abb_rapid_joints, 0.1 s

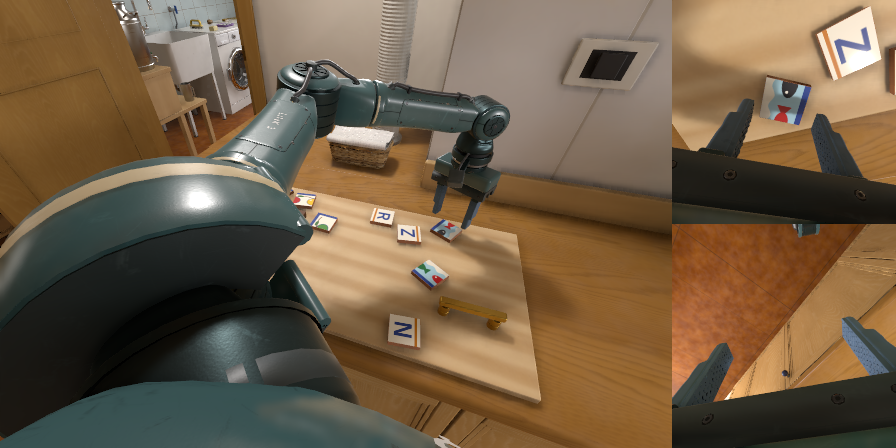R joints 136 69 -94 121 -54 114 -120, 291 -287 1223, 0 0 -100, 0 100 0, 110. L joints 96 53 -106 76 97 -81 33, 532 372 966, -1 -1 -100, -20 98 -1, 59. Torso joints 433. Base. Head 60 41. Camera 72 73 1369, 38 65 -66, 86 -50 0
T_ROB_R: MoveAbsJ [135.9,69.1,-93.6,121.3,-53.5,113.7,-120.5], vmax, fine, tool0;
T_ROB_R: g_MoveTo 110.0;
T_ROB_L: MoveAbsJ [95.8,52.8,-105.7,75.5,96.9,-80.6,33.4], vmax, fine, tool0;
T_ROB_L: g_MoveTo 58.9;
Set_torso [432.9];
Set_base [0.0,0.0,0.0];
Set_head [59.8,41.2];

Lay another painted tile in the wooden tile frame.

T_ROB_L: MoveAbsJ [95.0,52.7,-105.7,75.4,96.6,-79.8,33.3], vmax, fine, tool0;
Set_base [-0.2,0.1,0.0];
Set_head [59.6,41.2];
